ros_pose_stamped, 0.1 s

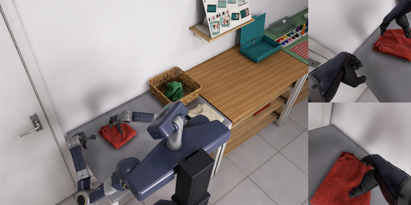R 594 17 868, 1 4 -100, 100 7 1, 96, tips 15 -12 123, 21 106 124, 4 106 125, -13 107 122, -28 103 103. L 566 254 915, 2 -12 -99, -93 36 -6, 30, tips 15 -24 125, 21 -69 125, 4 -69 125, -12 -70 122, -27 -72 109. Base. Camera -525 524 2389, 55 -41 -73, -60 -80 0
right_pose: {position: {x: 0.5945, y: 0.0166, z: 0.8676}, orientation: {x: -0.681, y: -0.732, z: -0.016, w: 0.010}}
right_gripper: {position: 0.0960}
right_thumb: {thumb_x: 0.0149, thumb_y: -0.0121, thumb_z: 0.1228}
right_index: {index_x: 0.0211, index_y: 0.1059, index_z: 0.1240}
right_middle: {middle_x: 0.0038, middle_y: 0.1064, middle_z: 0.1253}
right_ring: {ring_x: -0.0126, ring_y: 0.1066, ring_z: 0.1217}
right_little: {little_x: -0.0281, little_y: 0.1029, little_z: 0.1031}
left_pose: {position: {x: 0.5656, y: 0.2535, z: 0.9151}, orientation: {x: 0.564, y: -0.823, z: 0.053, w: 0.027}}
left_gripper: {position: 0.0300}
left_thumb: {thumb_x: 0.0153, thumb_y: -0.0243, thumb_z: 0.1247}
left_index: {index_x: 0.0209, index_y: -0.0694, index_z: 0.1250}
left_middle: {middle_x: 0.0042, middle_y: -0.0692, middle_z: 0.1252}
left_ring: {ring_x: -0.0125, ring_y: -0.0696, ring_z: 0.1215}
left_little: {little_x: -0.0275, little_y: -0.0716, little_z: 0.1091}
base: {forward: 0.0000, left: 0.0000, turn_left: 0.000}

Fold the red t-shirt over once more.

right_pose: {position: {x: 0.5918, y: 0.0173, z: 0.8549}, orientation: {x: -0.684, y: -0.729, z: -0.013, w: 0.011}}
right_thumb: {thumb_x: 0.0150, thumb_y: -0.0117, thumb_z: 0.1225}
right_index: {index_x: 0.0210, index_y: 0.1063, index_z: 0.1238}
right_middle: {middle_x: 0.0039, middle_y: 0.1068, middle_z: 0.1248}
right_ring: {ring_x: -0.0126, ring_y: 0.1068, ring_z: 0.1216}
right_little: {little_x: -0.0283, little_y: 0.1046, little_z: 0.1027}
left_pose: {position: {x: 0.5425, y: 0.2677, z: 0.9182}, orientation: {x: 0.551, y: -0.833, z: 0.042, w: 0.037}}
left_gripper: {position: 0.0298}
left_thumb: {thumb_x: 0.0153, thumb_y: -0.0242, thumb_z: 0.1247}
left_middle: {middle_x: 0.0043, middle_y: -0.0692, middle_z: 0.1251}
left_ring: {ring_x: -0.0131, ring_y: -0.0697, ring_z: 0.1213}
left_little: {little_x: -0.0279, little_y: -0.0717, little_z: 0.1096}
base: {forward: -0.0001, left: -0.0001, turn_left: 0.000}
